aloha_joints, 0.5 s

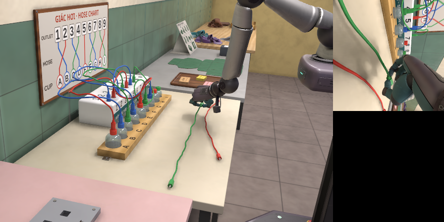R joints -20 71 -13 106 56 -44 -51, 523 -93 45, 0 -70 -72, 100 -3 3, 3, tips 18 34 107, 19 58 107, 7 45 63, -10 43 56, -22 42 51. Torso joints 794. Base. Camera 368 1385 566, 19 -92 -35, -97 -23 6
[-0.342, 1.242, -0.229, 1.859, 0.978, -0.774, -0.897, 0.03, 0.018, 0.034, 0.107, 0.019, 0.058, 0.107, 0.007, 0.045, 0.063, -0.010, 0.043, 0.056, -0.022, 0.042, 0.051, 0.794, 0.000, 0.000, 0.000]

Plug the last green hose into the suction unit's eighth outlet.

[-0.190, 0.929, -0.169, 2.022, 0.812, -0.736, -0.624, 0.00, 0.019, 0.044, 0.101, 0.019, 0.050, 0.103, 0.007, 0.045, 0.062, -0.010, 0.043, 0.056, -0.022, 0.042, 0.051, 0.795, 0.000, 0.000, 0.001]
